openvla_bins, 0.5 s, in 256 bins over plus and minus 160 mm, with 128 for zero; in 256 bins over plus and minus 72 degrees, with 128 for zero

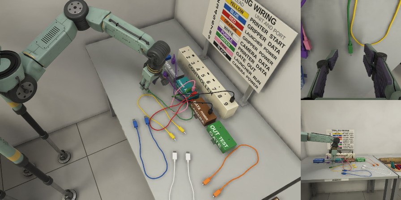R -4 -71 1066, -14 43 89, -74 55 -39, 56. Base. Camera 896, 0 -57 -82

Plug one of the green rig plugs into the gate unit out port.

127 144 155 128 131 132 68 128 128 128
